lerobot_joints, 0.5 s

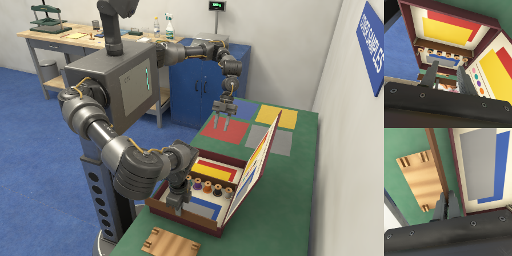R joints 88 33 -117 120 -67 -15 -3, 407 -229 919, 0 0 -100, 3 100 0, 5. L joints 80 57 -87 122 -60 7 64, 431 213 1034, -2 -53 -85, 100 -3 0, 40. Torso joints 840. Base. Camera 698 -841 1752, -30 77 -56, 93 37 0
{"right_j1.pos": 88.1, "right_j2.pos": 32.7, "right_j3.pos": -116.6, "right_j4.pos": 120.4, "right_j5.pos": -66.7, "right_j6.pos": -14.9, "right_j7.pos": -3.1, "right_grip.pos": 4, "left_j1.pos": 80.1, "left_j2.pos": 56.5, "left_j3.pos": -86.5, "left_j4.pos": 122.0, "left_j5.pos": -60.2, "left_j6.pos": 7.5, "left_j7.pos": 63.6, "left_grip.pos": 36, "t1.pos": 839.9, "forward.pos": 0.0, "left.pos": 0.0, "turn_left.pos": 0.0}

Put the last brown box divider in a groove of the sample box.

{"right_j1.pos": 87.1, "right_j2.pos": 15.7, "right_j3.pos": -113.9, "right_j4.pos": 114.5, "right_j5.pos": -68.4, "right_j6.pos": -12.4, "right_j7.pos": 8.8, "right_grip.pos": 5, "left_j1.pos": 80.2, "left_j2.pos": 56.6, "left_j3.pos": -86.5, "left_j4.pos": 122.0, "left_j5.pos": -60.2, "left_j6.pos": 7.6, "left_j7.pos": 63.7, "left_grip.pos": 36, "t1.pos": 839.0, "forward.pos": 0.2, "left.pos": 0.0, "turn_left.pos": 0.0}
